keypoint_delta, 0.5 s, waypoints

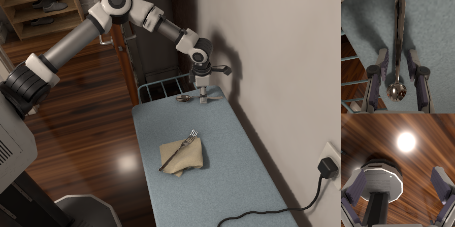R -237 802 -82, 0 100 0, -51 0 -86, 96. L 38 807 814, 0 100 0, -1 0 -100, 30. Camera 1701, -8 74 67, 99 11 0

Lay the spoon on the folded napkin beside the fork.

R500500500 L501501500499500530498500470
